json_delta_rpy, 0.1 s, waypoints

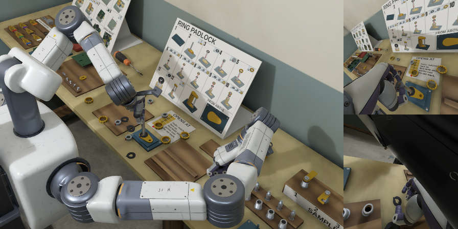R 486 -331 18, -9 -13 -99, -82 58 0, 23, tips 16 21 107, 17 73 108, 6 44 74, -10 40 66, -21 39 59. L 420 5 90, 10 -10 -99, -71 -71 0, 9, tips 18 -30 107, 18 -63 108, 6 -45 63, -10 -43 56, -22 -42 51. Base. Camera -173 -817 952, 51 57 -64, 76 -65 1

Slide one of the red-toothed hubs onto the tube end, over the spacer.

{"right": {"position": {"x": -0.6, "y": -0.7, "z": 1.0}, "thumb": {"thumb_x": -0.1, "thumb_y": 0.2, "thumb_z": 0.0}, "middle": {"middle_x": 0.0, "middle_y": 0.1, "middle_z": -0.5}, "ring": {"ring_x": -0.1, "ring_y": 0.1, "ring_z": -0.5}, "little": {"little_x": 0.2, "little_y": -0.1, "little_z": 0.0}}, "left": {"position": {"x": 1.1, "y": -5.0, "z": -1.2}, "rotation": {"roll": 0.3, "pitch": 0.4, "yaw": -1.5}, "grip": 0.00, "thumb": {"thumb_x": -0.2, "thumb_y": -3.1, "thumb_z": -1.6}, "index": {"index_x": 0.7, "index_y": 5.5, "index_z": -2.6}, "middle": {"middle_x": 0.0, "middle_y": -0.1, "middle_z": 0.0}, "ring": {"ring_x": -0.2, "ring_y": -0.3, "ring_z": -0.3}, "little": {"little_x": 0.7, "little_y": 0.8, "little_z": -0.1}}}
